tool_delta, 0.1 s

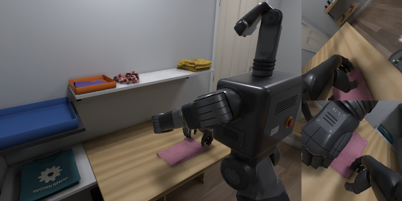R 270 673 1050, 10 99 7, -76 12 -63, 44, tips 15 17 125, 21 76 125, 4 76 125, -13 77 122, -28 78 109. L 333 678 942, -16 99 -3, -85 -15 -51, 34, tips 15 -22 124, 21 -71 126, 4 -72 125, -13 -72 122, -27 -74 109. Base. Camera 1493, -2 35 94, 100 5 0

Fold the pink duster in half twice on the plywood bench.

R501501501498500501501t500500500i500500500m500500501r500500500l500500500 L500500501501501499501t500500500i500499500m500500500r500500500l500500500 B500500500
